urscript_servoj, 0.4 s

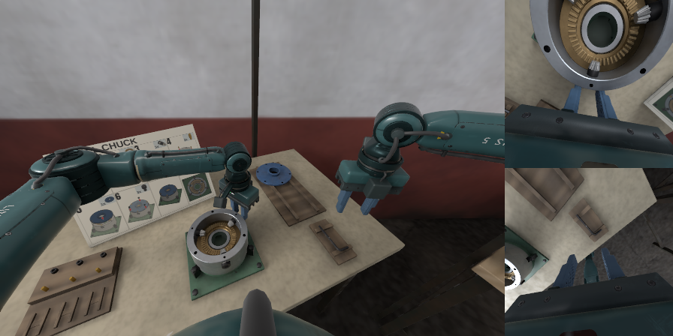R joints 116 57 -111 119 -77 85 -115, 391 -232 202, 0 0 -100, -10 -100 0, 46. L joints 84 22 -93 93 84 -85 -146, 457 48 89, 0 0 -100, 61 79 0, 27. Torso joints 430. Base. Camera 116 2 522, 80 2 -60, 2 -100 0
servoj([2.0312, 0.9884, -1.9287, 2.0747, -1.3424, 1.4846, -2.0136]) # right
rq_move(147) # right
servoj([1.4706, 0.3784, -1.6229, 1.6205, 1.4731, -1.4903, -2.5461]) # left
rq_move(193) # left
set_torso([0.430])
set_base([0.000, 0.000, 0.0000])

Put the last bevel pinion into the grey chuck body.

servoj([2.0316, 0.9878, -1.9284, 2.0751, -1.3422, 1.4848, -2.0127]) # right
servoj([1.4698, 0.3577, -1.6205, 1.5852, 1.4764, -1.4929, -2.5613]) # left
rq_move(225) # left
set_base([0.000, 0.000, 0.0001])
